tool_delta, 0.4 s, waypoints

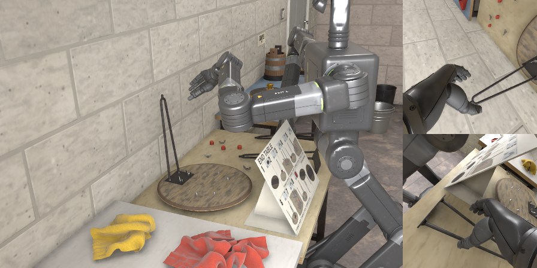R 365 732 1630, 20 98 7, -38 15 -91, 87, tips 15 -4 125, 21 98 125, 4 98 126, -13 99 122, -28 97 106. L -51 444 1520, -82 57 2, -14 -16 -98, 81, tips 15 2 124, 21 -95 125, 4 -94 125, -12 -95 122, -28 -96 107. Base. Camera 818, -2 37 93, 100 4 0

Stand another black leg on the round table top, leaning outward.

R503499544500500501499t500501500i500499500m500499500r500498500l500499500 L500500500500500500499t500500500i500499500m500501500r500500500l500500500 B500500500
